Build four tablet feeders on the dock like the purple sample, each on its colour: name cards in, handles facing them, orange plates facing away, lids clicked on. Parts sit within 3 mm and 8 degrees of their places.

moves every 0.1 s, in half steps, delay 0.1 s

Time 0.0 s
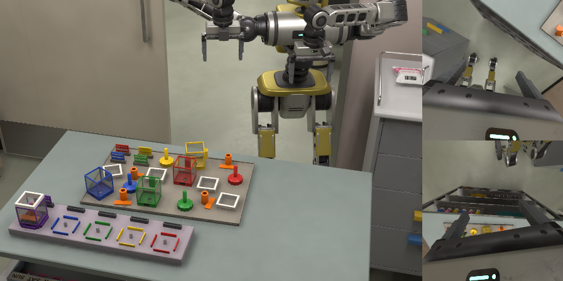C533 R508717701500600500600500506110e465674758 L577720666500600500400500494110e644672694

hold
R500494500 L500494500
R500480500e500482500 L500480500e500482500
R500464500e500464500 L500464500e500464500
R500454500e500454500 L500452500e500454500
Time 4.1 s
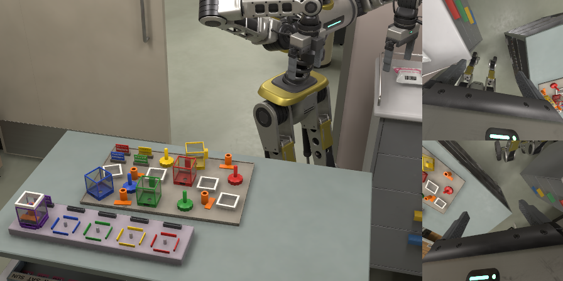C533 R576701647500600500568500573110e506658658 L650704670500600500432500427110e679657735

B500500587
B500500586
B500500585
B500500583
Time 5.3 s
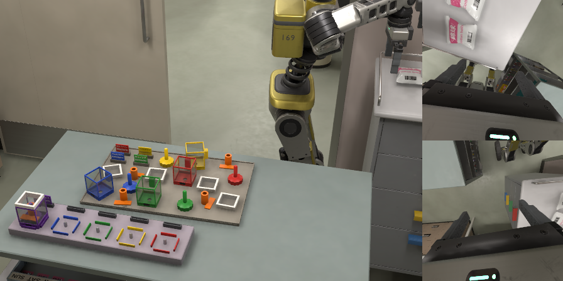C533 R640701663500600500508500600110e575658628 L684704727500600500492500400110e667657794

B500500549
R499500498 B500500543
B500500537
B500500532
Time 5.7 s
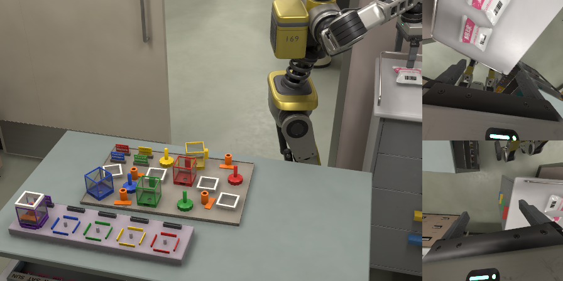C533 R652701671500600500494500600110e593658628 L686704741500600500506500400110e659657806

B500500525
R498500501 L499500498 B500500518
R498500499 B500500512
hold
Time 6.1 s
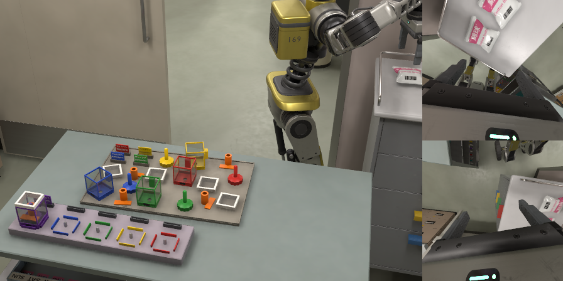C533 R657701676500600500487500599110e602658629 L686705747500600500513500401110e654657811

B497500500
B492500497
B486500496
L498498499 B479500494
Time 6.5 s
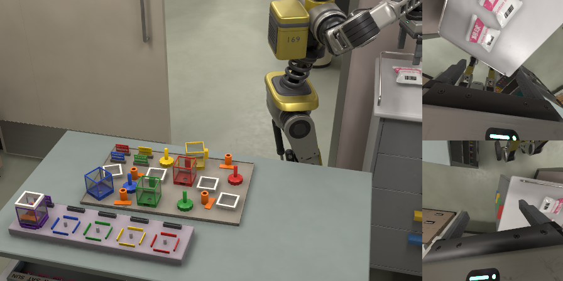C533 R654701675500600500487500599110e600658628 L683705747500600500513500401110e651657811

B473500493
B467500491
B462500489
B457501487
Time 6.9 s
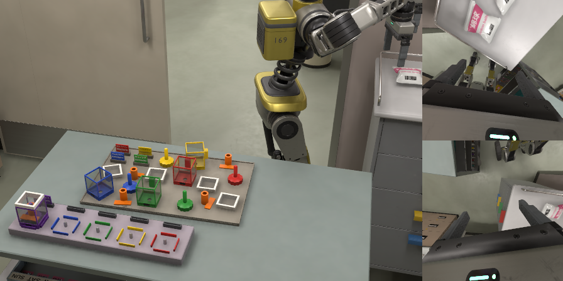C533 R638701672500600500490500599110e583658626 L670704742500600500510500401110e640657807

B452501486
B447501485
B442501484
B439501483
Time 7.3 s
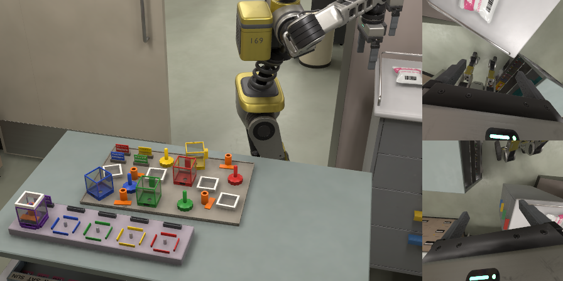C533 R617701667500600500494500600110e564658625 L651704737500600500507500400110e626657804

B436501481
B433501480
B430501480
B427501480
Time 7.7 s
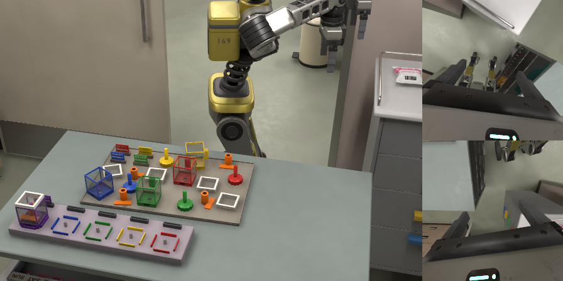C533 R584701663500600500499500600110e530659623 L623704730500600500501500400110e602657799

B426501479
B425502478
B425502478
L500500500 B425502479
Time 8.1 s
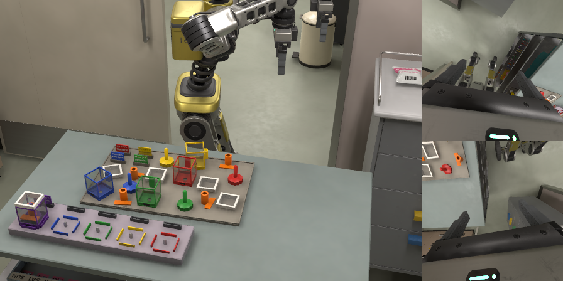C533 R547701660500600500506500600110e491659623 L590704725500600500495500400110e574657794

B426501479
B427501479
B429501479
B431501480
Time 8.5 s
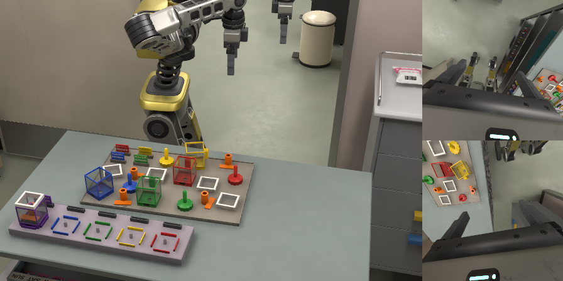C533 R510701659500600500512500599110e451659626 L557704721500600500488500401110e545657791

R500500500 B434501481
B437501482
B440501483
B444501484
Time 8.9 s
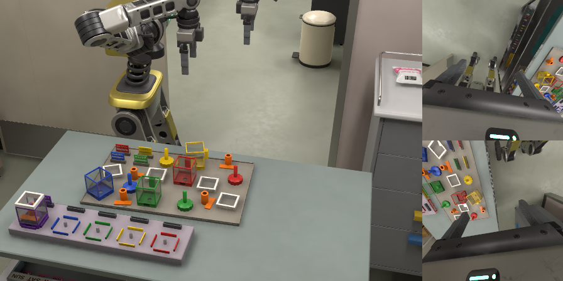C533 R477701660500600500518500598110e416659631 L527704720500600500483500401110e519657791

B449501485
B454501487
B458500488
B464500490
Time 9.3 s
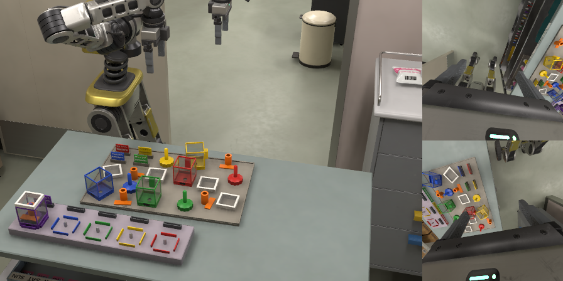C533 R453701663500600500522500598110e389659636 L505704720500600500479500402110e499657791

B470500491
B476500493
B481500495
B488500497
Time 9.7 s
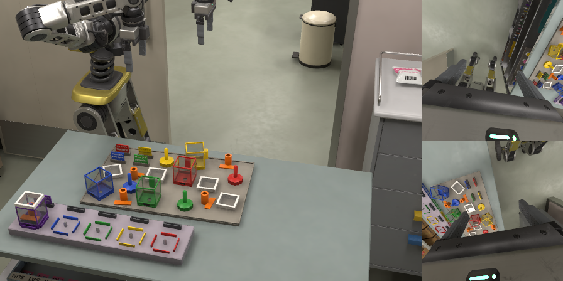C533 R438701664500600500524500597110e373659640 L492704720500600500476500403110e487657792

B494500498
hold
hold
hold
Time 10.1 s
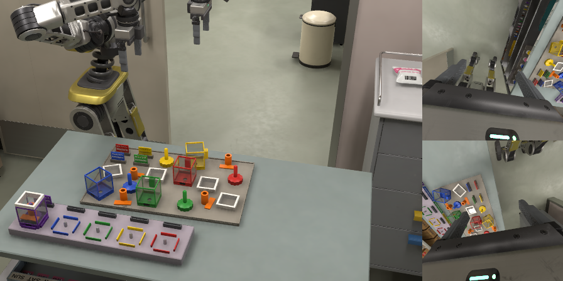C533 R436701665500600500525500597110e369659641 L490704720500600500476500403110e484657792

hold
R496514493500512500487
R493532483500524500475
R488554470500542500500e476530494
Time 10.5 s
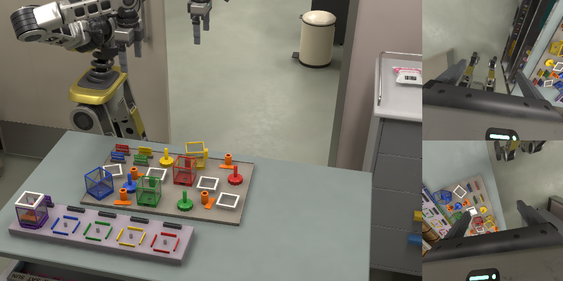C533 R435703664500600499530500595087e368659641 L490704720500600500476500403110e484657792

R483572459500558500487e466526503
R481584451500568500500e459510515
R478590448500574500488e463494524
R475594447500576500500e474484526
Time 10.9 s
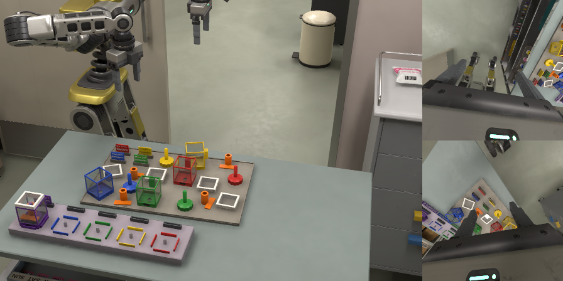C533 R432719655500600500567500574060e362664641 L490704720500600500476500403110e484657792

R475594445498578501500
R477592444498578501500
R477592446500576500500
R478592450500572500500
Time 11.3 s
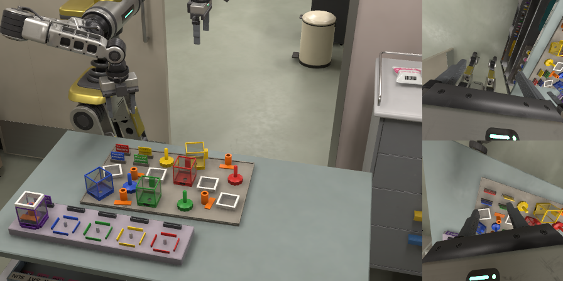C533 R426742641500600500598500519060e359661645 L490704720500600500476500403110e484657792

R480588456500564500500
R484574465498548501500
R489558476498532501500
R495540489500518500500
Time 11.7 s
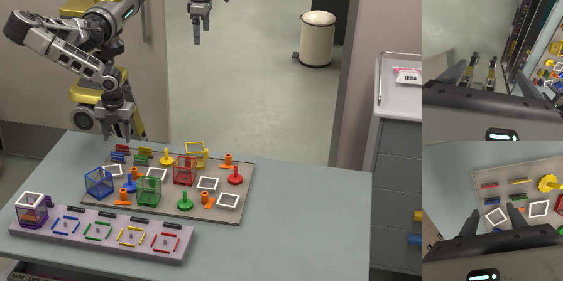C533 R423758634500600500598500482060e363663641 L490704720500600500476500403110e484657792

R499528498
R500514500
hold
hold
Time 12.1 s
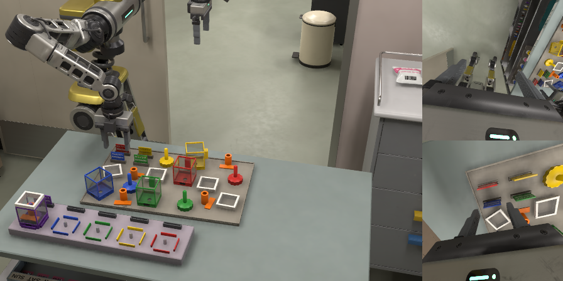C533 R423762633500600500598500479060e365665639 L490704720500600500476500403110e484657792

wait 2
R500508500
R501516502500498500500
R499528502
R500534500
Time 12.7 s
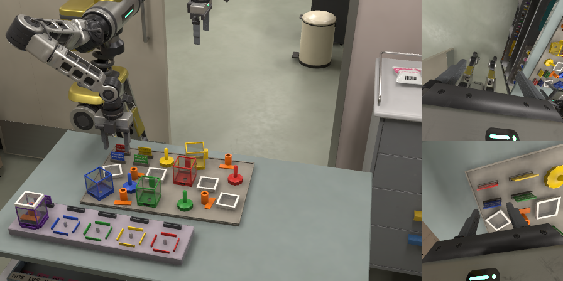C533 R423763634500600500598500479060e365665639 L490704720500600500476500403110e484657792

R500530500
R500520500
R500510500
hold
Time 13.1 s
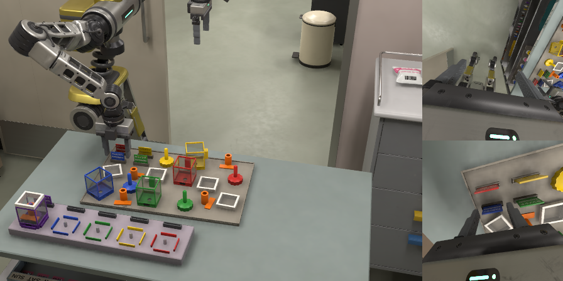C533 R423769634500600500598500480060e367668637 L490704720500600500476500403110e484657792

hold
R498500501498500501479
hold
R500500500
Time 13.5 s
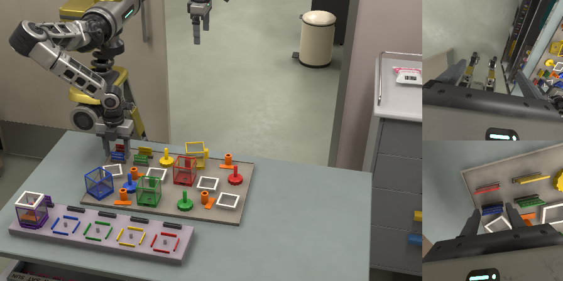C533 R423770634500600499598500480043e368668636 L490704720500600500476500403110e484657792

hold
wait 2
R500486500500500500505
R500468500
R498444494
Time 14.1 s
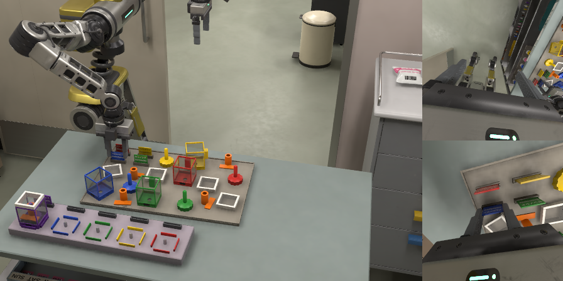C533 R423769634500600499598500480043e367668637 L490704720500600500476500403110e484657792

R496428485
R489422466
R483428443
R473444416502502499500
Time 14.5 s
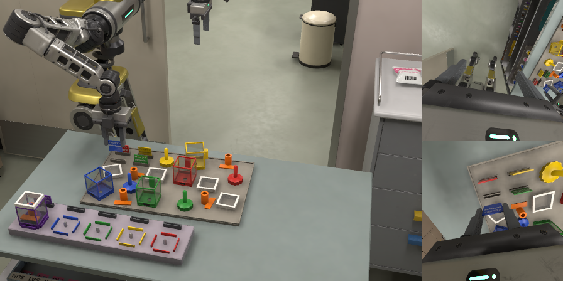C533 R422755630500600499598500480043e362661643 L490704720500600500476500403110e484657792

R468464397
R463484384
R461496378499502502500
R461500376
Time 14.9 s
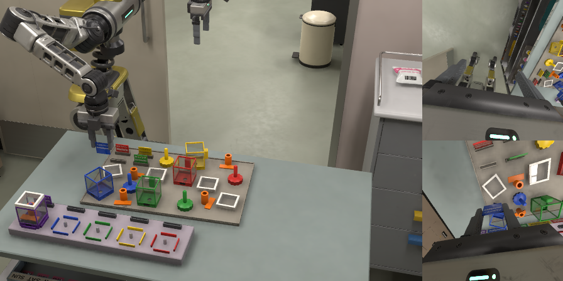C533 R415746609500600501598500479043e359662644 L490704720500600500476500403110e484657792

R459502376498502501500
R462502382
R466504389498502501500
R472514410
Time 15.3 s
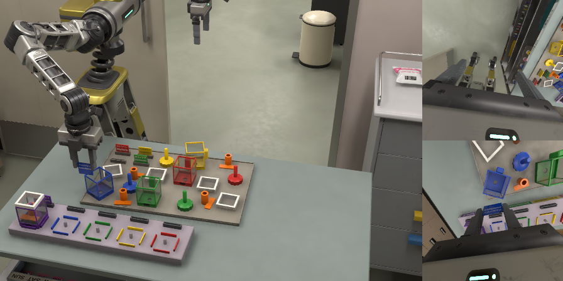C533 R407746584500600501597500477043e364670637 L490704720500600500476500403110e484657792

R478526433
R487538460
R493546481
R498542492
